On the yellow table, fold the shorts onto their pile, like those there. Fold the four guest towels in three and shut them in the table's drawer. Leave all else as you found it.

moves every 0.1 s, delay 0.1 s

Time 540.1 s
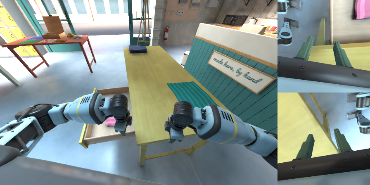C543 R544629303500600500486500401048e615578270 L481628312500600500514500599048e407578298 E509543

B512462512
B512461512
B512460512
B512460512
B512460513
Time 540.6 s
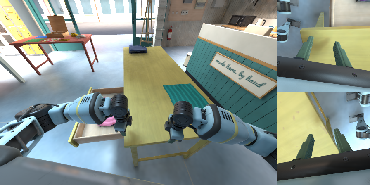C543 R544629303500600500486500401048e615578270 L481628312500600500514500599048e407578298 E509543

B512460513
B512460513
B512460512
B513460512
B513460513
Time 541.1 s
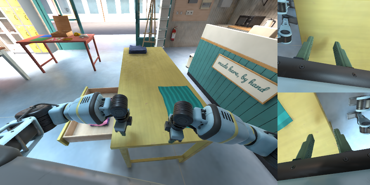C542 R544629303500600500486500401048e615578270 L481628312500600500514500599048e407578298 E509543

B512460513
B512460512
B512461512
B512461512
B511462512
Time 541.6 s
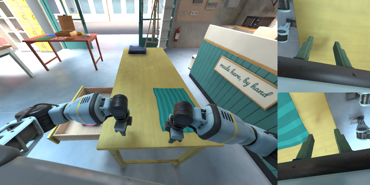C542 R544629303500600500486500401048e615578270 L481628312500600500514500599048e407578298 E509543

B511463512
B511463512
B511464511
B511465511
B511465511
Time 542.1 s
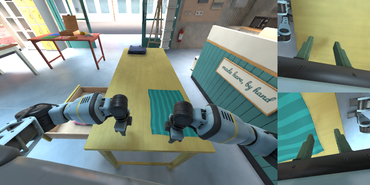C543 R544629303500600500486500401048e614578270 L481628312500600500514500599048e407578298 E509543

B510466511
B510468510
B510469510
B509470509
B508471509
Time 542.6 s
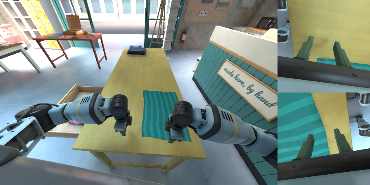C543 R544629303500600500486500401048e615578270 L481629312500600500514500599048e407578298 E509543

B508472509
B508473509
B508475508
B507477507
B507478507
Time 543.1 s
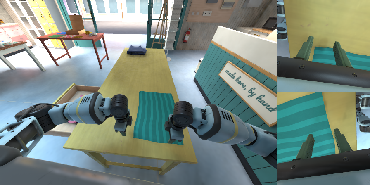C543 R544629302500600500486500401048e614578270 L481628312500600500514500599048e406578298 E509543

B506479506
B506480506
B505482505
B505484505
B504486505
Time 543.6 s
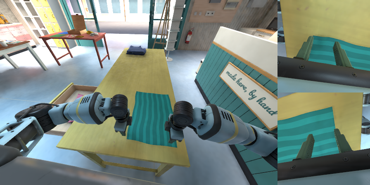C543 R544629302500600500486500401048e613578269 L481628312500600500514500599048e406578298 E509543

B504488504
B503489503
B503491503
B502492503
B502494502
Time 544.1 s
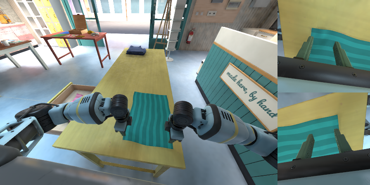C543 R544629303500600500486500401048e613578269 L481628312500600500514500599048e405578298 E509543

B501496501
hold
hold
hold
hold
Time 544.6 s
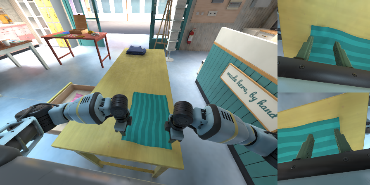C543 R544629303500600500486500401048e613578269 L481628312500600500514500599048e405578298 E509543

hold
R500503498 L500503499
R500506496 L499506498
R500509494 L499509498
R501511493 L499511497
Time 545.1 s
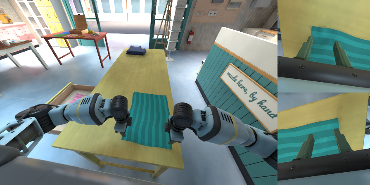C543 R544631301500600500486500401048e613579268 L481631311500600500514500599048e405579297 E509543

R501513493 L499513497
R500514494 L499514498500501500500
R499513496 L500514499
R499513497 L500513499
R500511498 L500511499
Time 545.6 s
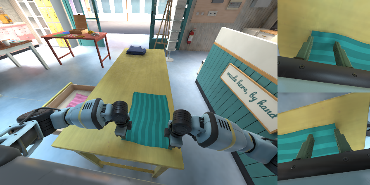C543 R544638298500600499486499401048e613583266 L480638310500600499515501599048e405583295 E509543

R500508499 L500508500
R500504499 L500504500
hold
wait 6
R501501500 L500501500
R500502500 L500502500
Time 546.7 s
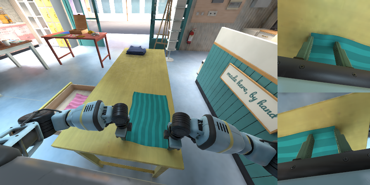C543 R544640298500600500486500401048e613583265 L480640310500600500515500599048e405583295 E509543

R500503500 L500503500
R500504500 L500503500
R500504500500500500490 L500503500500500500490
hold
R500503499
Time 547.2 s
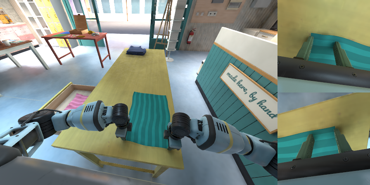C542 R544641298500600500485500401039e613584265 L480641310500600500515500599039e405584295 E509543

hold
R500503500500500500490 L500503500500500500490
hold
hold
L500502500
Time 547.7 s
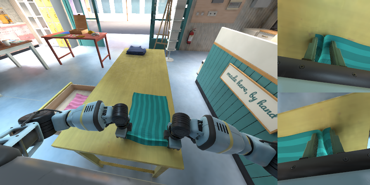C542 R544641298500600500485500401029e613584265 L480641310500600500515500599029e405584295 E509543

R500503500499500500490 L500502500500500500490
hold
R501502499
L500503500
R500503500500500500491 L500503500500500500490
hold
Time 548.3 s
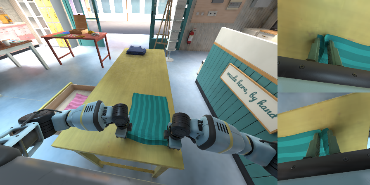C542 R544641298500600500486500401013e613584265 L480641310500600500515500599013e405584295 E509543

R500503499500500500497
hold
L500502500500500500495
L500502500500500500495
L500503500
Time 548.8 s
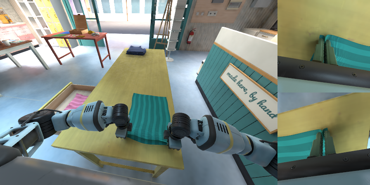C542 R544641298500600501486501401007e614584265 L480641310500600500515500599003e405584295 E509543

hold
hold
hold
hold
hold
hold
hold
L500502500
hold
L500503500
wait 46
R500504500499500500497
hold
hold
hold
R500504499500500500497
hold
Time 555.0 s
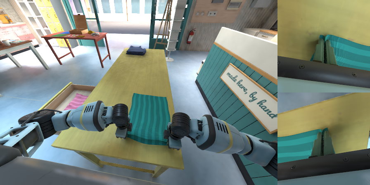C542 R544641298500600500485500401002e613584265 L480641310500600501515499599003e405584295 E509543

hold
R500500497 L499499498
R499496495 L499495496
R499491493 L499490493499499500500
R498487490 L499487490
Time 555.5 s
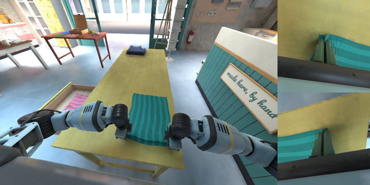C543 R544639296500600500485500401002e614583265 L480638308500600500514500599003e404583295 E509543

R497488489499500501500 L499488488
R498490488 L499490487
R498491487 L499492487
R497492486 L498492486
R497493486 L497493485
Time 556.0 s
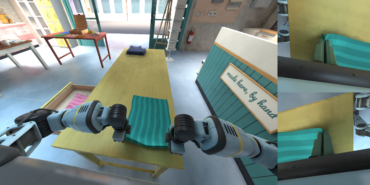C543 R542633290499600500485499401002e615582264 L480633302500600500514500599003e403582295 E509543

R497494485 L497493484
R498494484 L497494484
R498495482 L498495483
R497496482 L497496482
R497497482 L497497482
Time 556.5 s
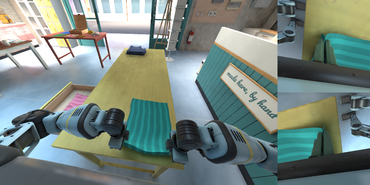C543 R541630281499600500485499401002e616583263 L478630293500600500514500599003e402583294 E509543

R498498485 L497498485
R498499489 L498499489
R499500494 L499500494
hold
hold
